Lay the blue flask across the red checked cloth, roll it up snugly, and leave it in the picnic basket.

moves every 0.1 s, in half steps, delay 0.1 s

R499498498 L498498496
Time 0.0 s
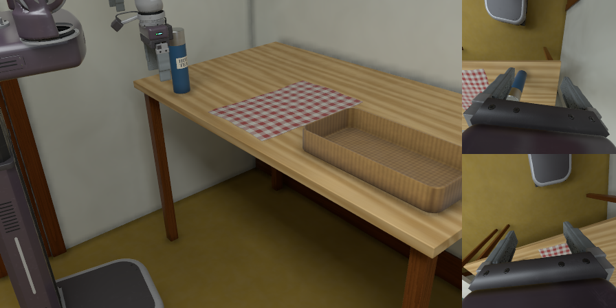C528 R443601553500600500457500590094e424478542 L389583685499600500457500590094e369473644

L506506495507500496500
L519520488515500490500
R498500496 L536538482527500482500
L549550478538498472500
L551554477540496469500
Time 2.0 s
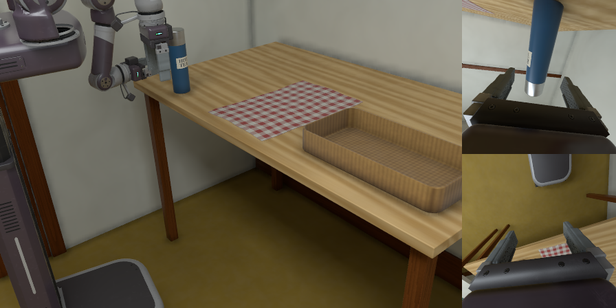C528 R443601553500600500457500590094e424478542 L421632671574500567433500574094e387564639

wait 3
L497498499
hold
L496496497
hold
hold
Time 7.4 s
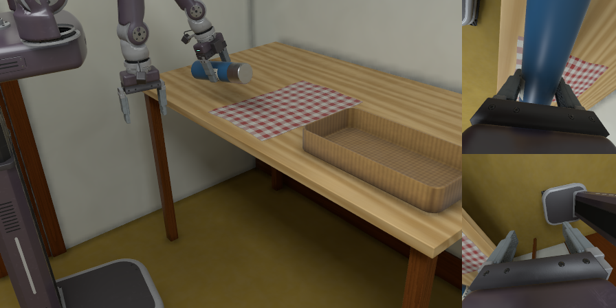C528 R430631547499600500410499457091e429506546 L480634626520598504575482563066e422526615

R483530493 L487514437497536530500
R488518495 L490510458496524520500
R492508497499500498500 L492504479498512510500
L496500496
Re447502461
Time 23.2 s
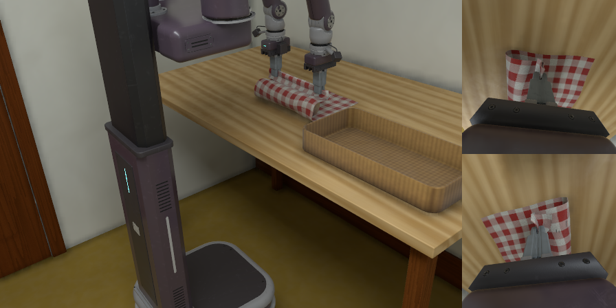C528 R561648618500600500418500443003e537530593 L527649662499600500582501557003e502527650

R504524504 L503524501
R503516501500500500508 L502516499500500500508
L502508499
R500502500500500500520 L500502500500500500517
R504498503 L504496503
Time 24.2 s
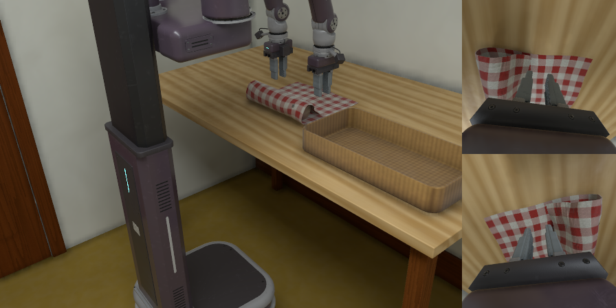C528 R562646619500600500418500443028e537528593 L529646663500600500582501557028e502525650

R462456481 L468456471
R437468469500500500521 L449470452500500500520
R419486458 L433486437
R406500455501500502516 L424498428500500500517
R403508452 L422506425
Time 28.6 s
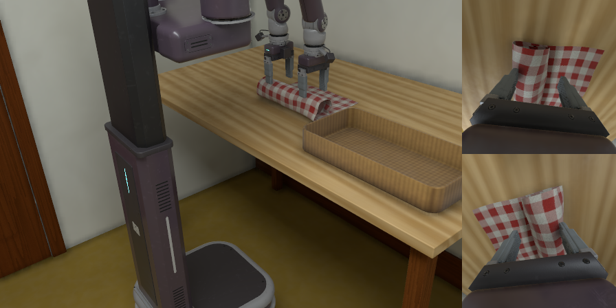C528 R559648624499600499418499443080e534532595 L532648658499600499582501557081e507526648

R555488539 L556492537
R548478534 L548480534
R521468523 L521466523
R486462512 L485460510
R441472498 L441472498
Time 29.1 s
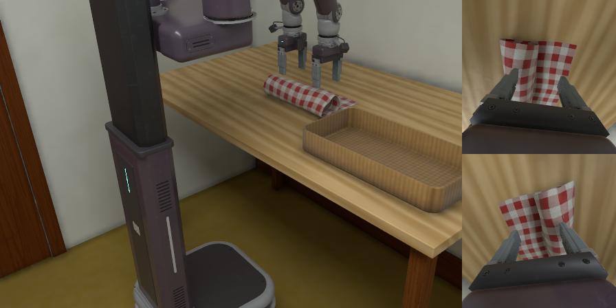C528 R567642632500600500418500443080e536531597 L541642666500600500582500557080e506524650

R411486488 L411486491
R397494486 L398496488
R397498486e443478502 L396500489
R396502485 L395502487
R396502485 L397502486
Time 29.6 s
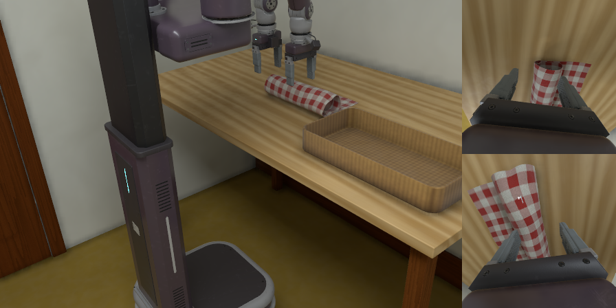C528 R541640629501600500418501443080e522523598 L515641663501600500582500557080e499515654

R395502483 L394502485
R395500483 L395500487
R396502485 L395502487
R402502486 L400502487
R420502488 L421500490501500502500
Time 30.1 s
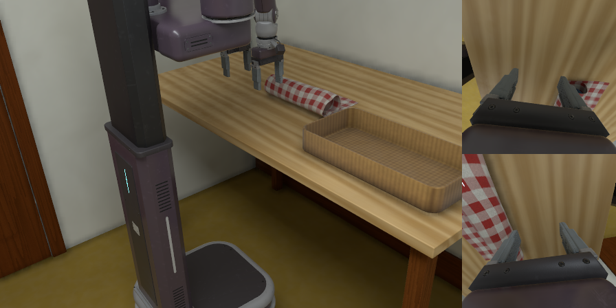C528 R514641626501600500418501443080e506519600 L487642660501600499582500557080e489514661

R446500491 L449500492
R475500495 L475500495
hold
R498500496
hold
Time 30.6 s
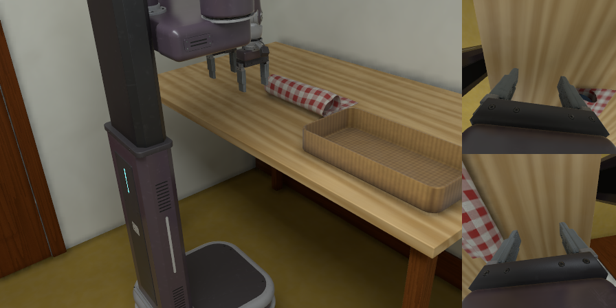C528 R507641625500600500418500443080e502519601 L480642659500600500582500557080e486514663

Le511500504
hold
hold
hold
R500498496
hold
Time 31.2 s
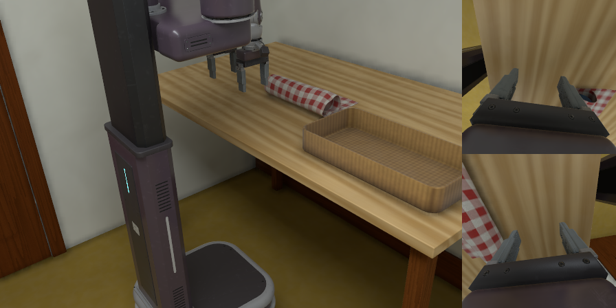C528 R506641625500600500418500443080e501518601 L480642659500600500582500557080e487514664

hold
R499500498
B502497500
B509488500
B519477500
B528466500
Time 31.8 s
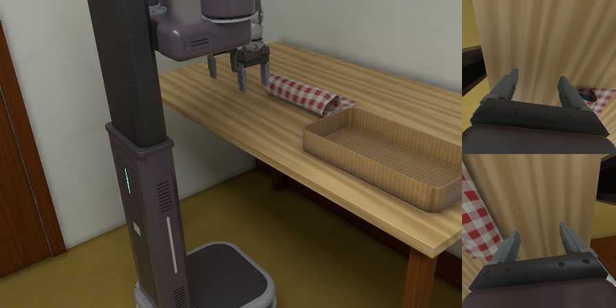C528 R509641624501600500418500443080e508518599 L483642658501600499582500557080e493514661

B534459500
B536456500
B534459500
B528466500
B520476500
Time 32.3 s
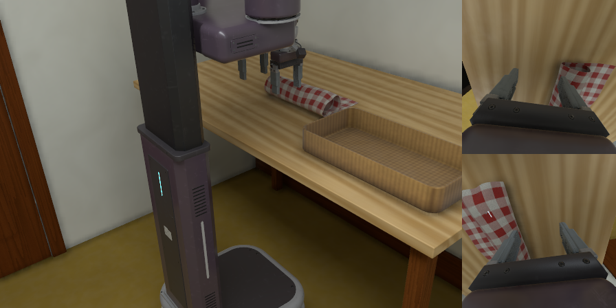C528 R538641615499600500418499443080e534518591 L512642650499600500582501557080e519514654

R489496501 B510488500
hold
hold
hold
hold
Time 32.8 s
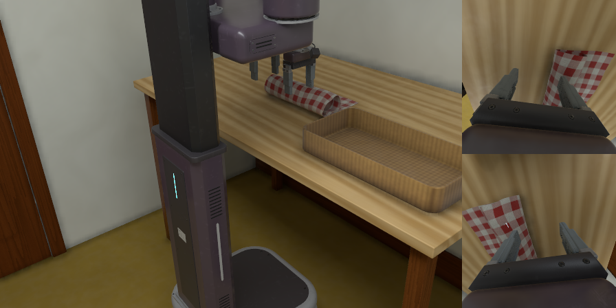C528 R542641614500600500418500443080e537518590 L516642648500600500582500557080e523514653

hold
hold
hold
hold
hold
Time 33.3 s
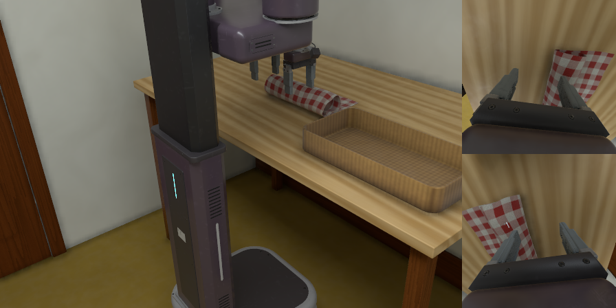C528 R543641614500600500418500443080e538518590 L517642648500600500582500557080e523514653

R501506497 L499506498
R503518496 L503518496
R508528498 L509528500
R516530505 L518530505
R531522518 L533522517
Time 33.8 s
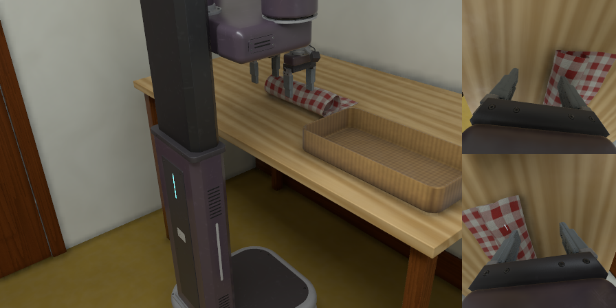C528 R544646614500600500418500443080e539524591 L518646649500600500582500557080e525520653

R546512529 L546512529
R554504536 L555504535
R558502540 L558506536
R560506539 L557506539
R562510539 L560506539
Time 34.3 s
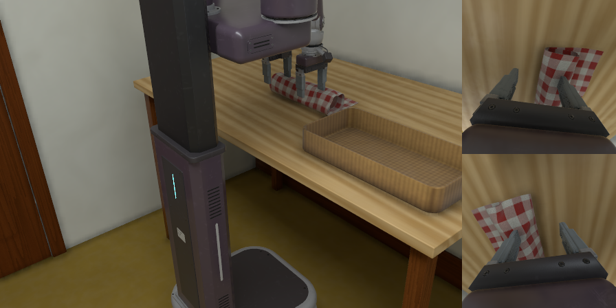C528 R557647623501600501418501443080e548528593 L531648657501600501582499557081e528521654

R561510537 L559506538
R559510533 L561502537
R556508532 L561496537
R556500537 L559494538
R557496539 L557494539
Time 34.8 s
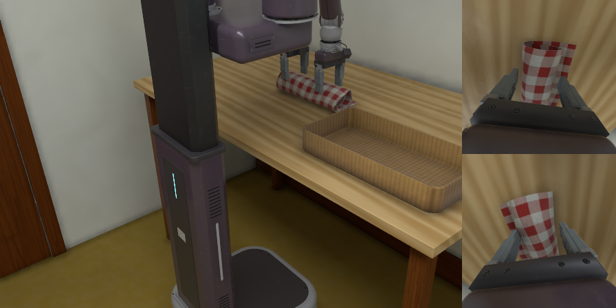C528 R573649634500600500418500443080e556536596 L547649668499600500582501557080e531525655

R557492539 L557492539
R554480538 L555482535
R545470531502500499514 L547470528501500497513
R518462513 L520462508
R486462494 L491460487
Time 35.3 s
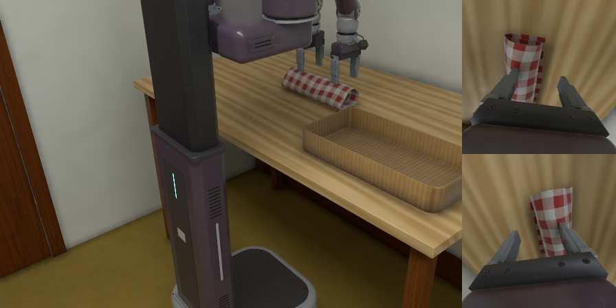C528 R587644644499600500418499443094e561539597 L561645678500600500582500557093e533525656

R464472482 L472472471
R460486478 L469486469500500500500
R475494486 L481496480
L494500492
hold
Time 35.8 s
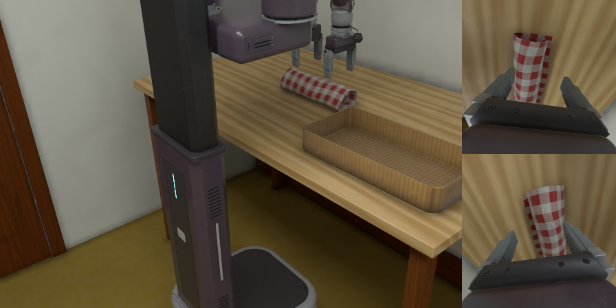C528 R580639641500600500418500443094e558532597 L556640672500600500582500557094e532519654

hold
hold
hold
L498496496
R498498496
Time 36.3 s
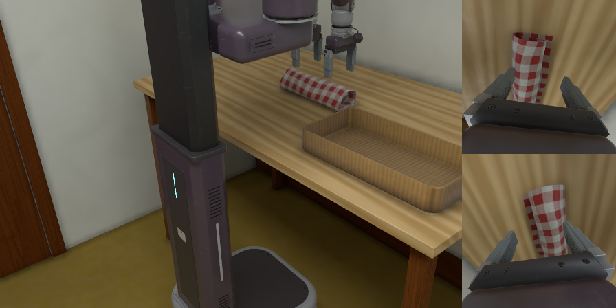C528 R580639641500600500418500443094e558532597 L556640672500600500582500557094e532519654

hold
hold
hold
R485500487500500500473 L483500488500500500473
R469502473500500500460 L464502478500500500460
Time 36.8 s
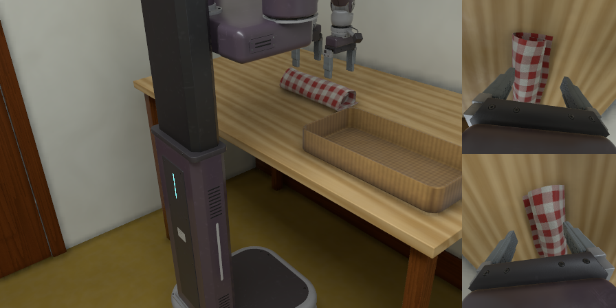C528 R580639640500600500418500443094e558531596 L556640672500600500582500557094e531518654

R449504456500500500460 L440504465500500500460
R434506444500500500460 L424508455500500500483
R436512447500500500460 L429514455
R450520458500500500486 L445520465
R475528477 L471526483
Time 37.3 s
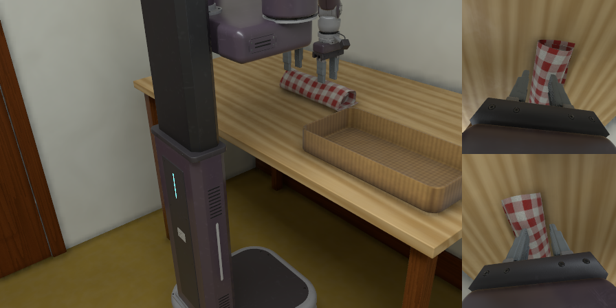C528 R565642629500600500418500443041e551526594 L540643663500600500582500557040e528517653

R497530495 L496530497
R516524510 L519524511
R529514519 L531512518
R538504523 L538502523
R542500526 L540502527
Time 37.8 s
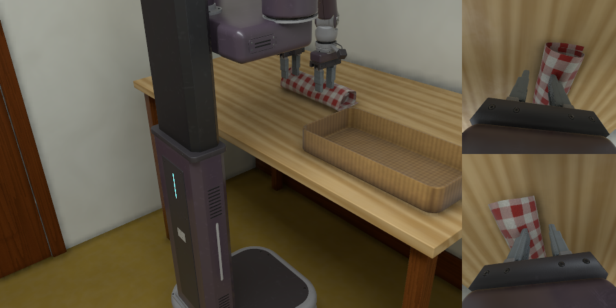C528 R568648631500600500418500443040e554532595 L542648665500600499582500557040e530522654

R543506528 L543506528
R546510529 L545508527
R545512527 L545508527
R544512525 L542508526
R543512523 L541508524
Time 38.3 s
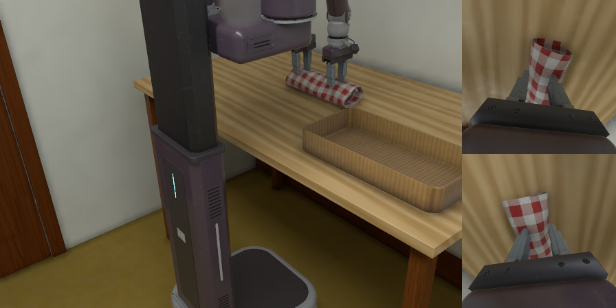C528 R580646639501600501418501443040e559538597 L554648673501600500582499557040e532526656

R542512522 L541506524
R540508522 L542500526
R541500524 L542492526
R539484525500502500497 L539482525
R533476522499502498540 L536472522502500499540
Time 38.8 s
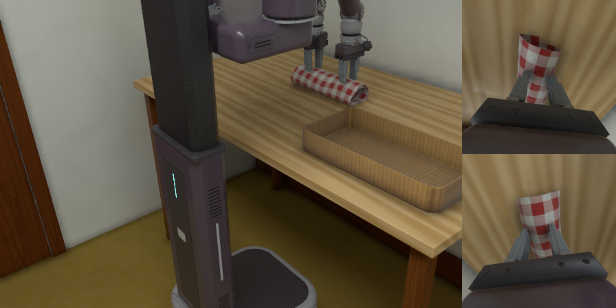C528 R591647646499600500418499443040e564549598 L565648680500600499582501557040e535532657

R514464511501500497540e507476510 L516462505502500499540e504496498
R489458496502500499540 L496458487500500500540
R471468486502500499516 L479468475501500497514
R466484481 L472484471
R478494487 L482494482500500500500
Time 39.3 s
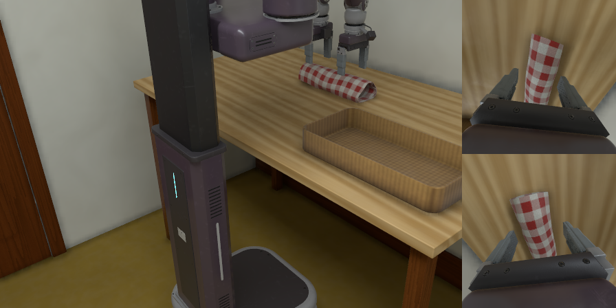C528 R591639647500600500417500444094e563538599 L566640680501600500582499557080e533524654

L495498494
hold
hold
hold
hold
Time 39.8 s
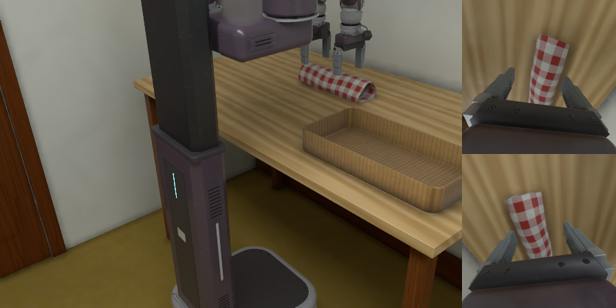C528 R589639647500600500417500444094e563537599 L565640678500600500582500557094e533524654

hold
hold
R499498498
hold
R499498498 L499500498
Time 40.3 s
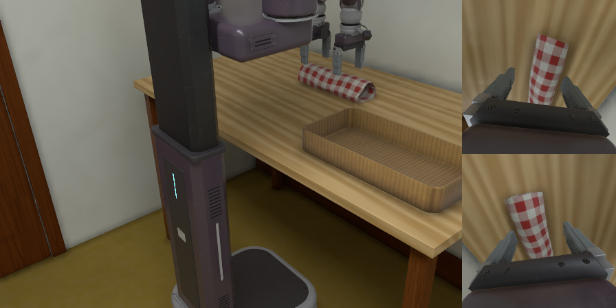C528 R589639647500600500417500444094e563537599 L564640678500600500582500557094e533524654

R505508502503498496500 L503508501503498496500
R513520507504496494500 L509520504505496493500
R518540509505496493500 L514540506507496492500e512534505
R520556513507496492500 L515556508507496492500
R513564509505496493500 L512562505
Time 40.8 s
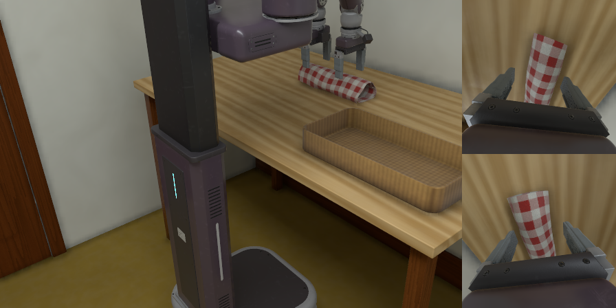C528 R592646648504600503419505442094e563547599 L567647680504600503581494559094e535531655

R506560504 L506560504
R502544499 L502544499
R501526497 L500526500501500497500
R499510498 L499510498
R498504496
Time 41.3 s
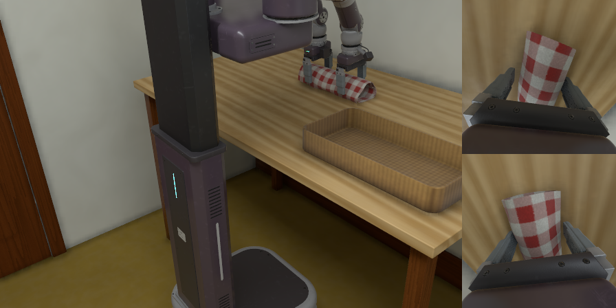C528 R594658650506600504420508441094e562559598 L568659681506600504580492559094e535541656

hold
R498498496500500500460 L499498498500500500460
R498498496500500500460 L499498498500500500460
R498498496500500500490 L498498496500500500490
R501498497502500499490 L498498496500500500490
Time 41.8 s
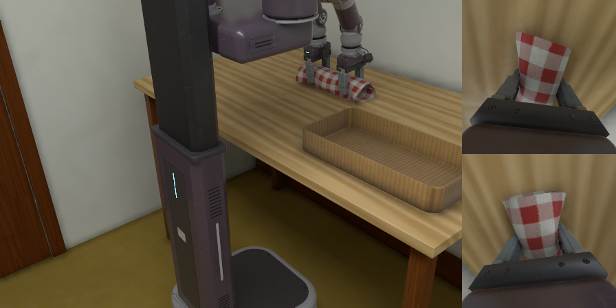C528 R593658650506600504420508440070e562560598 L568659681507600504580492559069e535541656

R501498497502500499490 L498498496500500500490
R501498497500502500490 L498498496501502502490
R499498498500502500490
R499498498500502500490
hold
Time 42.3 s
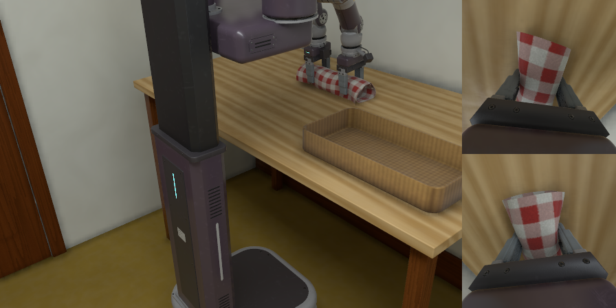C528 R593658650506600504420507440069e562560598 L568659681506600505580492560069e535541655

hold
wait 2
R501490497 L497490495
R501478497 L497480495
R500456491 L499458489
R500436482 L498438479
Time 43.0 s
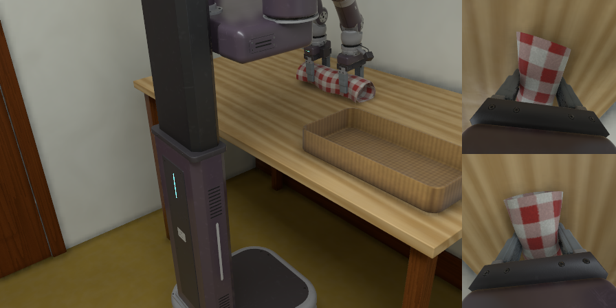C528 R593655649506600504420507440069e563554599 L568655680506600505580492560069e535537655

R501422466 L497424463
R502418450 L498422447498500501500
R505420433 L501424430
R506428419498502501500 L501432417
R506440408499502503500 L502444405497502504500
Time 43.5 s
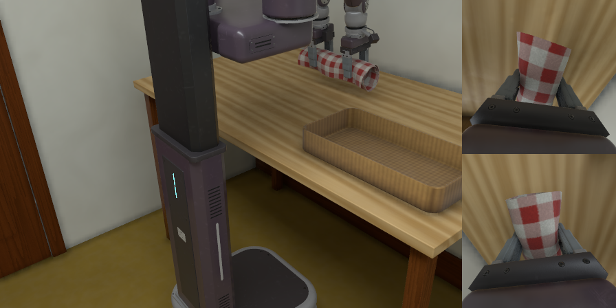C528 R594636635506600504420508440069e565527593 L569636666507600505580492560069e536517646

R505450402 L501454399
R506464396498502501500 L501468394
R506474394498502501500 L502478392496502502500
R506480392 L503484389
R506480392498502501500 L503486389
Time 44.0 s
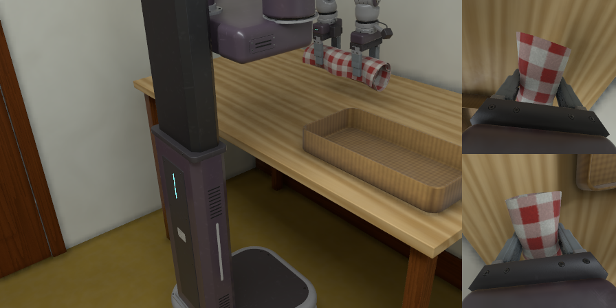C528 R595628607505600504420506440068e569511579 L570629639505600504580494560069e538507628

R506482392498502501500e524464450 L501488390497502504500e503494461
R506486394 L501490390
R506492394498502501500 L501494390
R507496394498504501500 L503498389
R506496394 L503500389496504502500
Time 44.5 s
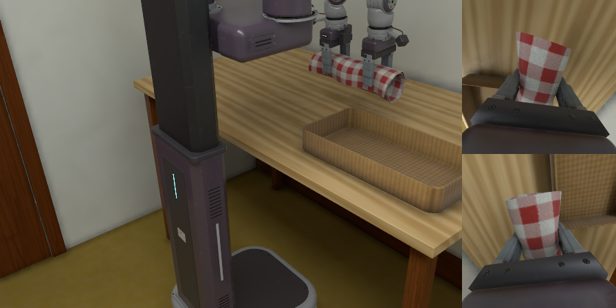C528 R597627578503600502421504439068e575504564 L572627610504600503579495561069e539506608

R505496393498504501500 L502500387496504502500
R507496394 L503500389496504502500
R506496394498504501500 L503500389
R506496396 L503500389496504502500
R506498396 L502500387
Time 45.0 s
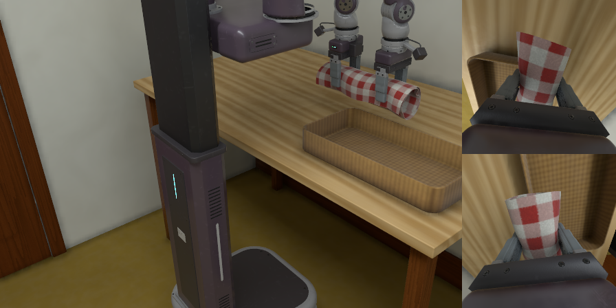C528 R598627549502600501421502439068e580502545 L573628581502600502579497561069e538509590

R506500396498504501500 L502502387496504502500
R506502396e505506420 L504504386
R506504396500506500500e498510420 L503506389496506502500e496522464
R506504401500506500500 L504506391e497534441
R506500423498506501500e504504458 L501504412e497532453
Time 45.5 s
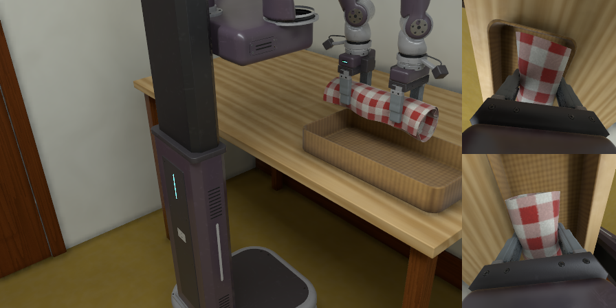C528 R600629521500600501421501438068e581505524 L574630552501600501579499561069e536517573

R504500449e499506462 L501502439496506502500e497518477
R502498477 L500500469
L498496487
hold
hold
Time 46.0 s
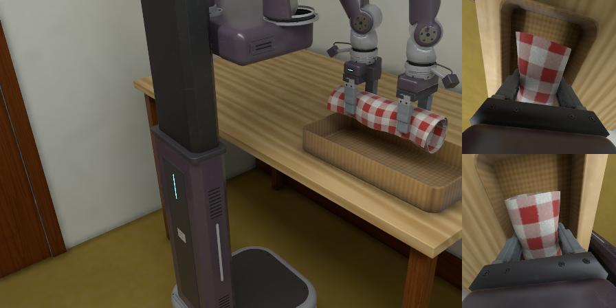C528 R600630513499600499421499438068e581506519 L575631545500600501579499562069e536520569

hold
L499496494
hold
hold
R500496504 L498498496
R501510506 L498510496
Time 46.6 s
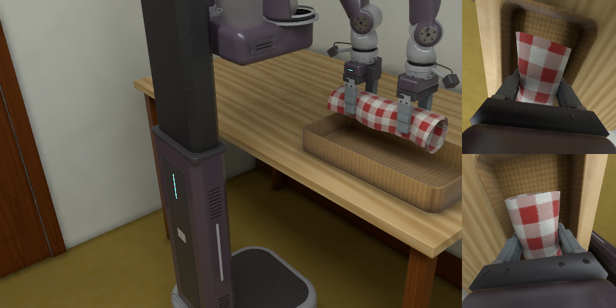C528 R600630513499600499421499438068e581506519 L575631545500600501579499562069e536520569

R501526506 L497526495
R503546505 L499548494
R503562505 L499562494
R501564506 L499566494
R501558506 L499558494
